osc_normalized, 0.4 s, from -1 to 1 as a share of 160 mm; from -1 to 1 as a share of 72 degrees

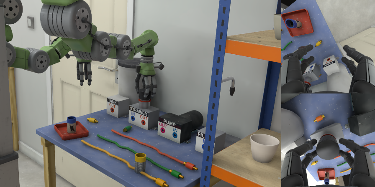R 665 -3 164, 0 0 -100, -36 -93 0, 58, tips 18 -37 146, 18 37 146, -18 36 146, -18 -37 147. L 499 250 200, 0 0 -100, 50 86 0, 80, tips 19 48 147, 18 -48 147, -18 -48 146, -18 48 146. Base. Camera -541 -1066 667, 71 64 -30, 68 -73 4

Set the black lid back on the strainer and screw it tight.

[0.002, 0.001, 0.000, -0.001, 0.001, 0.143, 0.07, 0.000, 0.000, 0.000, 0.000, 0.000, 0.000, 0.000, 0.000, 0.000, 0.000, 0.000, 0.000, 0.000, 0.000, 0.000, 0.000, 0.000, 0.000, -0.27, 0.000, 0.000, 0.000, 0.000, 0.000, 0.000, 0.000, 0.000, 0.000, 0.000, 0.000, 0.000, 0.000, 0.000, 0.000]
